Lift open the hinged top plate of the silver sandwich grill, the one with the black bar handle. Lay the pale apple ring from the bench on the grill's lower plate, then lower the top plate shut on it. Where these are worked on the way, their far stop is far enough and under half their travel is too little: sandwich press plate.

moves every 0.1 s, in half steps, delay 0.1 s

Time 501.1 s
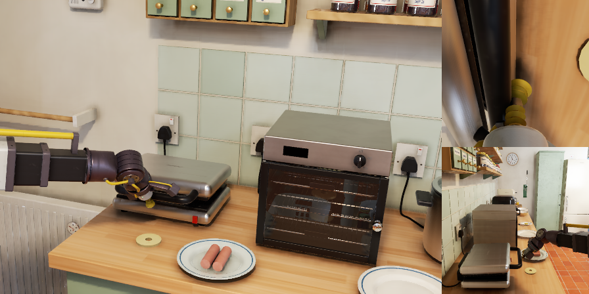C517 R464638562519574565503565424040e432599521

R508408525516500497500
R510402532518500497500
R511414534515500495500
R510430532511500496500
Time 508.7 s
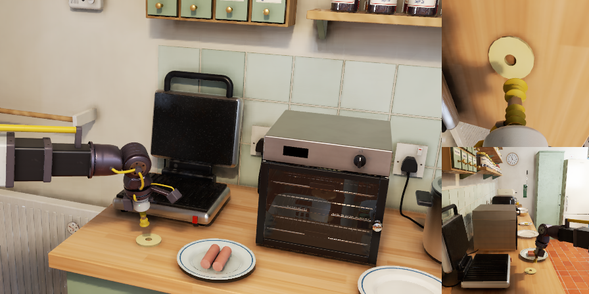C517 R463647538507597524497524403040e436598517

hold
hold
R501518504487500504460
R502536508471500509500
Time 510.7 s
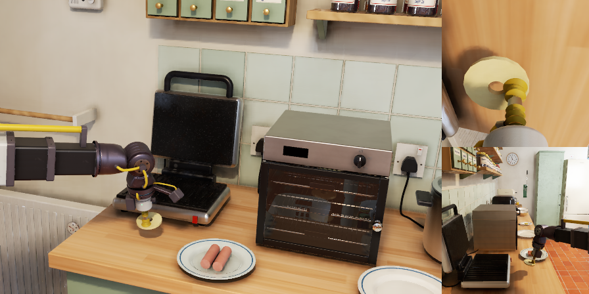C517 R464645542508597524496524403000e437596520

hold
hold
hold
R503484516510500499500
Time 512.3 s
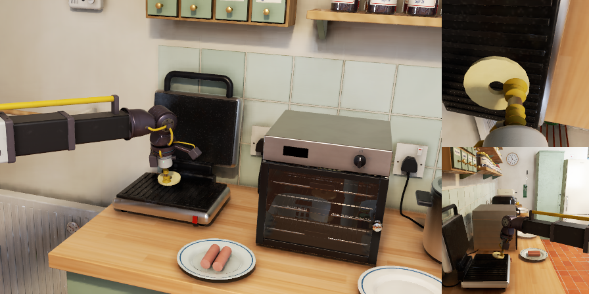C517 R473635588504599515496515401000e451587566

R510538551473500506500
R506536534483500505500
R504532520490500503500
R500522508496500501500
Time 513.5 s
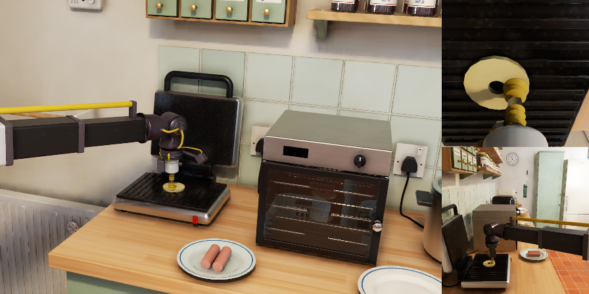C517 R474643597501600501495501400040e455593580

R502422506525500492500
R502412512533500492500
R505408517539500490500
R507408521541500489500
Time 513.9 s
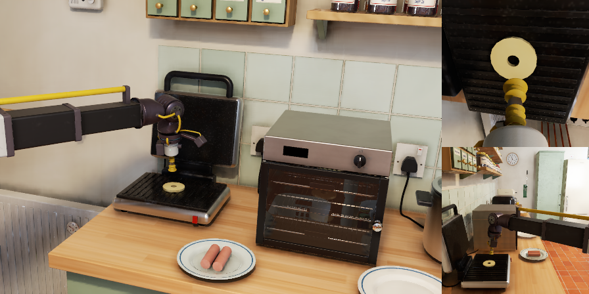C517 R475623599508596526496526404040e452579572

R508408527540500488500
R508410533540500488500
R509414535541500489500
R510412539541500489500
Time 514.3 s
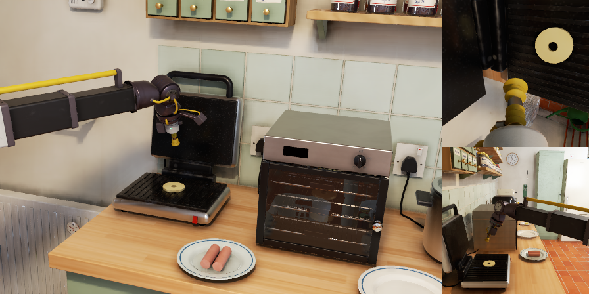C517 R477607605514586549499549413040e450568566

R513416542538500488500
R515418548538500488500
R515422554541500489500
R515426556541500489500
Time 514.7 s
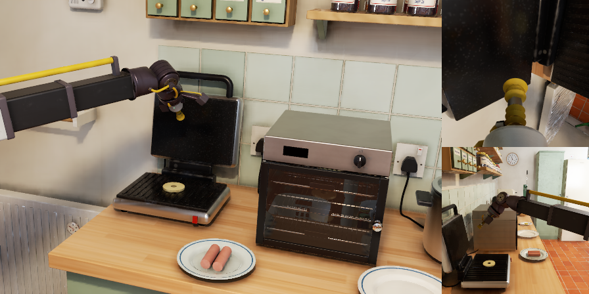C517 R480588616521565573505574433040e450561566

R517432562540500488500
R519440569540500488500
R522450577541500489500
R522462579539500490500
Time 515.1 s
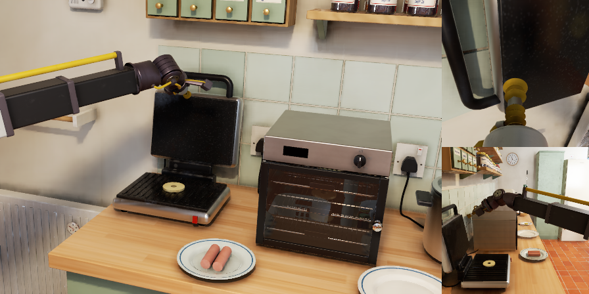C517 R484576631526541588511589456040e452560572

R519476569532500490500
R515488554525500492500
R508496531
R504500511506500498500
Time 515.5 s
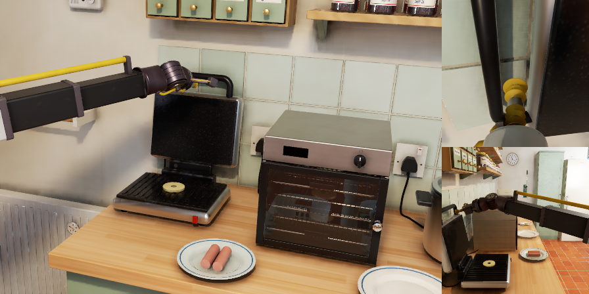C517 R487574640527527592515594468040e455564580

hold
hold
hold
R503504516
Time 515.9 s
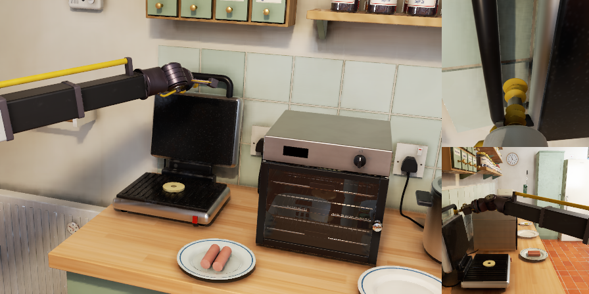C517 R487574640527526593516594469040e455564580

R506510534
R510514547
R512512546
R512504538
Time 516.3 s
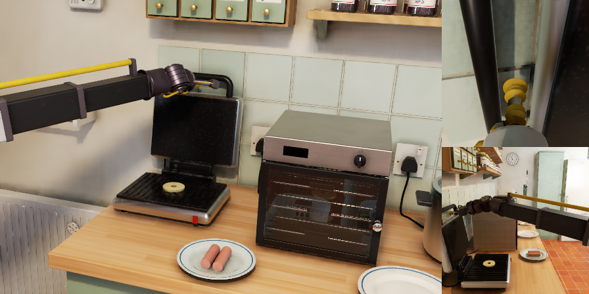C517 R489576648527526593516594469040e457566587

R509496531
R506484519
R503476510
R498480494
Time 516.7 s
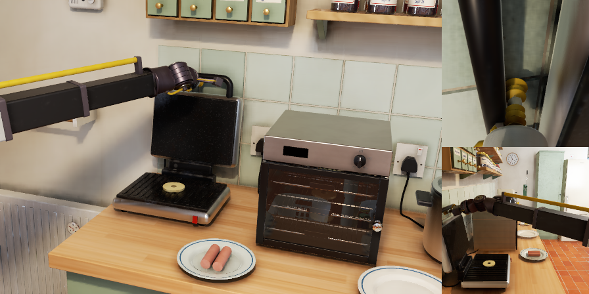C517 R490575653527526593516594469040e459565591

R494482481
R489482464
R484482448
R479482431
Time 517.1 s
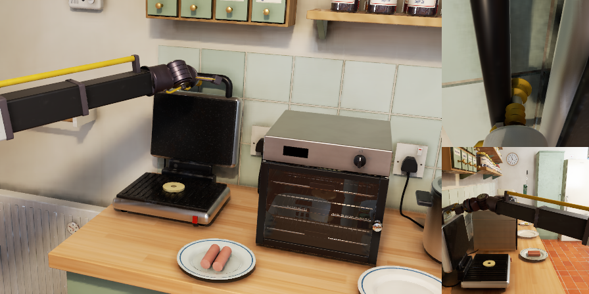C517 R489573647527525593516594470040e456563585

R474486418
R472496404496500501500
R470504398
R473512412492500502500
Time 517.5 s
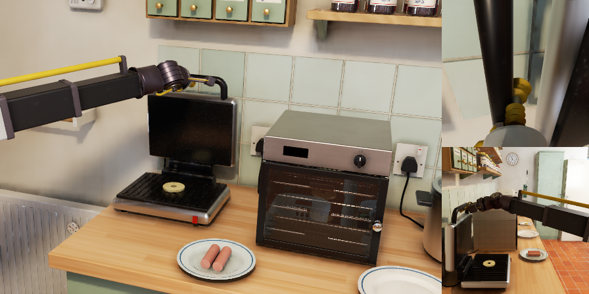C517 R483572628527526593516594469040e451563568

R479516431489500504500
R482518443489500504500
R483518445489500504500
R483520447489500504500
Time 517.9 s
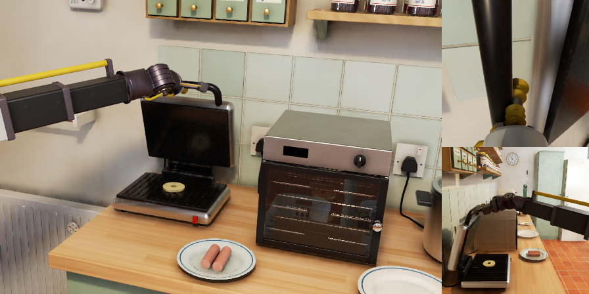C517 R479575615526532591514592463040e446563557

R483522447489500504500
R485524446489500504500
R485526446490500503500
R486528448490500503500
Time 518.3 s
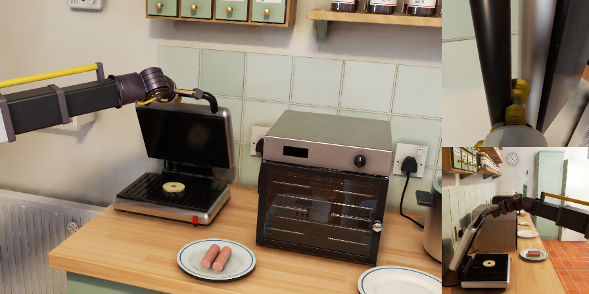C517 R476581603525540588512589456040e443565548

R488528454490500503500
R491518471492500502500
hold
hold
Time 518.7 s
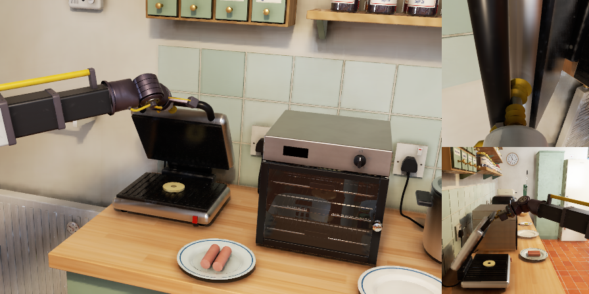C517 R474584598525543587511588453040e441567543

hold
R494512481496500501500
R488526462492500502500
R486536450489500504500
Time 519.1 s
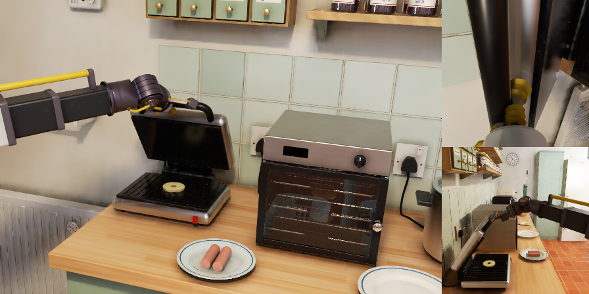C517 R473587594524546586510587451040e440568540

R488538454488500502500
R489538457490500501500
R489540457490500503500
R489542459489502504500
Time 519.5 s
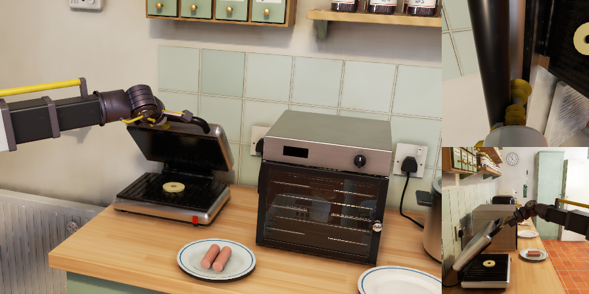C517 R470595585524552582509583445040e437572533

R488544462489500504500
R489546464490500503500
R489550464489500504500
R488568455485500505500
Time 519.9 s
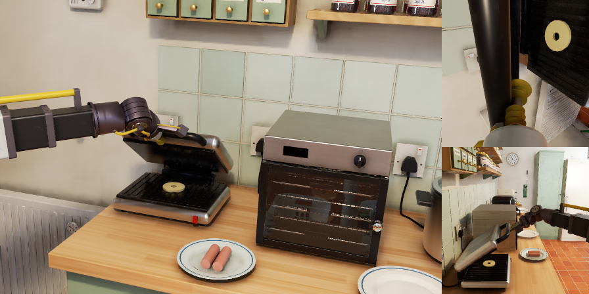C517 R468606575523559578507579439040e435578527

R486584450483500505500
R487594452483500505500
R489594459483500505500
R492590469483500505500
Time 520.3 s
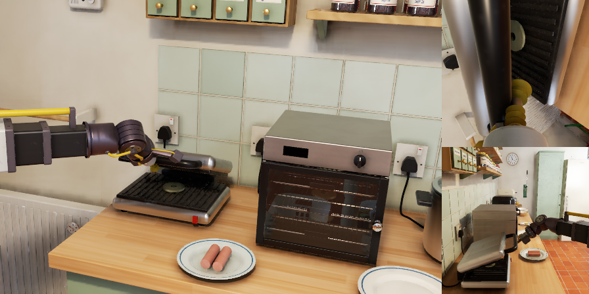C517 R465626566520568571504572430040e433590522

R493582477483500505500
R495572485485500505500
R497562490487500504500
R498550494490500503500
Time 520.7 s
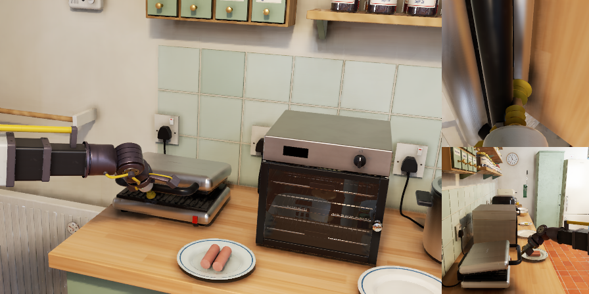C517 R464639562519574565503566425040e432600521

R499538498492500502500
R500526500
R501516502494500500500
R499512498
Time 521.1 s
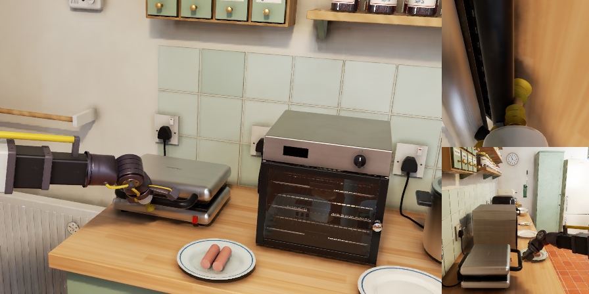C517 R464645562518576563502564423040e433604521

R498512492
R495514483
R493516477
R496506487
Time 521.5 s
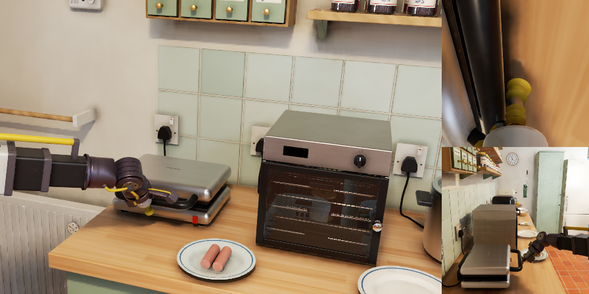C517 R463647559518577562502562422040e432606519

hold
hold
hold
R495482485496500501500
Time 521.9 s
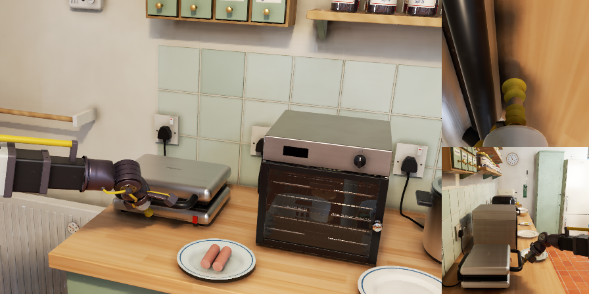C517 R463647558518577562502562422040e432606519

R492460467490500503500
R488436455487500504500
R486422456485500505500
R489410464
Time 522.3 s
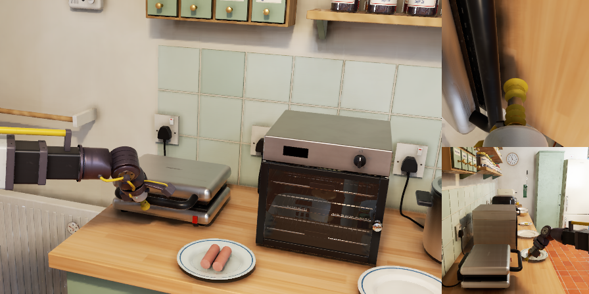C517 R460633550516583554501555416040e430594515

R491404471
R493402477
R495406483
R496422489
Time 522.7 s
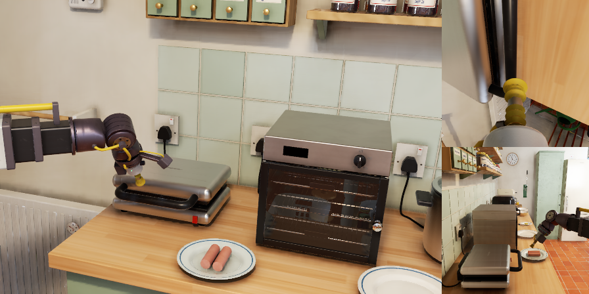C517 R459616546516583554501555416040e428577511

R498440492
R499466496
hold
hold
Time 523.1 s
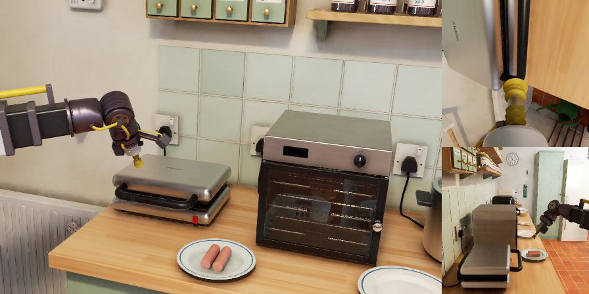C517 R459608545516583554501555416040e428571510

hold
hold
hold
hold
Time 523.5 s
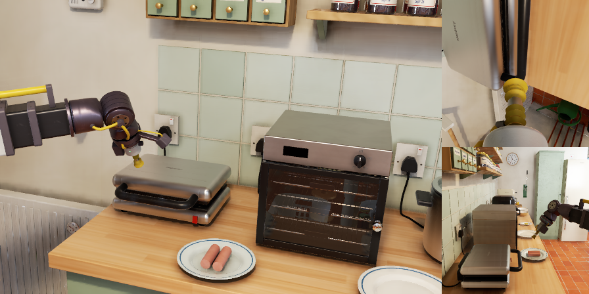C517 R459608545516583554501555416040e428571510

hold
hold
hold
hold
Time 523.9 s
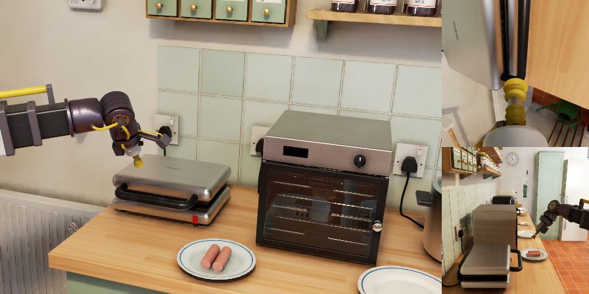C517 R459608545516583554501555416040e428571510

hold
hold
hold
hold
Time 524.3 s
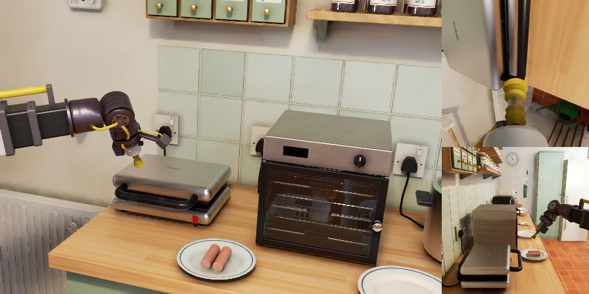C517 R459608545516583554501555416040e428571510

hold
hold
hold
hold
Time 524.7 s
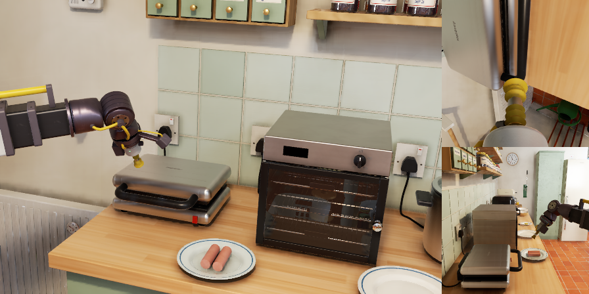C517 R459608545516583554501555416040e428571510

done
